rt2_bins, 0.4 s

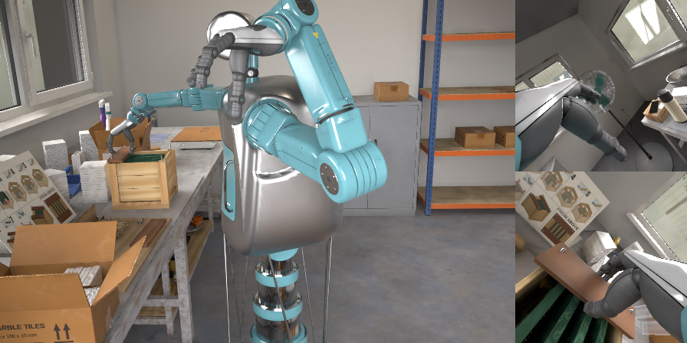R 451 -726 207, 0 -2 -100, 98 -21 1, 53, tips 16 13 124, 24 81 125, 6 81 125. L 215 563 571, 40 32 -86, -57 -64 -51, 96, tips 15 12 123, 21 -106 124, 4 -106 125. Base. Camera 309 1302 666, -19 -94 -27, -98 21 -3

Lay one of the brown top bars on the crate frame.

0 128 128 125 128 128 128 108 128 112 130 129 138 129 128 137 129 128 128 128 128 128 128 0 128 128 128 128 128 128 128 128 128 128 128 128
